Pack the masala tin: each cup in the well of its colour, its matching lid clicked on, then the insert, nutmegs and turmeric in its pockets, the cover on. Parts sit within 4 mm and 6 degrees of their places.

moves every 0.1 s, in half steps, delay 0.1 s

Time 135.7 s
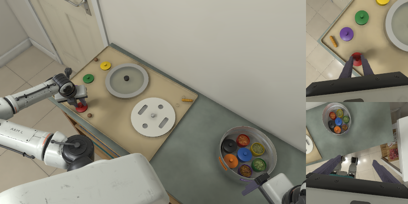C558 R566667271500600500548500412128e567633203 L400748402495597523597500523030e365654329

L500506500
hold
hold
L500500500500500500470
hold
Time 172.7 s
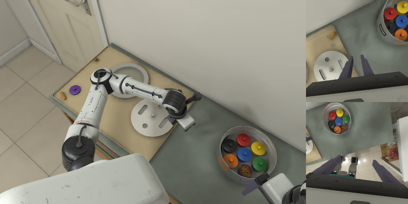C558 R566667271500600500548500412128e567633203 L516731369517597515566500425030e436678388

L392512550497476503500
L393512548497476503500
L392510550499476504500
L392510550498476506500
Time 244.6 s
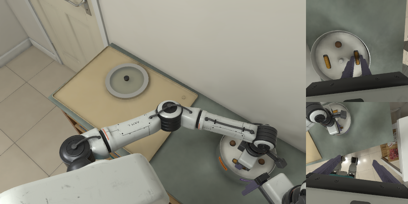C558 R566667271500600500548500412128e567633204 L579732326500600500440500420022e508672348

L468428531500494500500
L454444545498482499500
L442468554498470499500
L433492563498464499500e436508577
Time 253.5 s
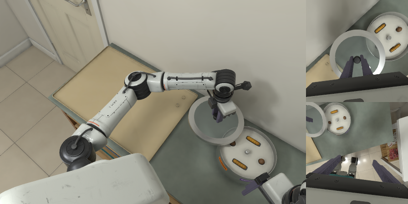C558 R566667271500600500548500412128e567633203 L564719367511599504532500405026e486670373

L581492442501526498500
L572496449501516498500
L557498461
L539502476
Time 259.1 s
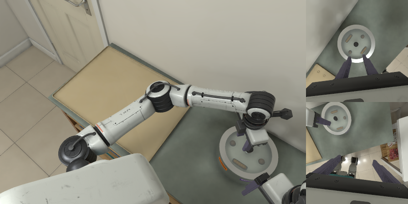C558 R566667271500600500548500412128e567633203 L575702336512599502518500402045e500661358

hold
hold
hold
hold
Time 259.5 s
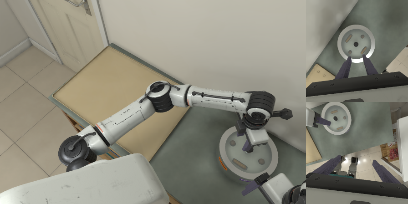C558 R566667271500600500548500412128e567633203 L575702336512599502518500402045e500661358

done
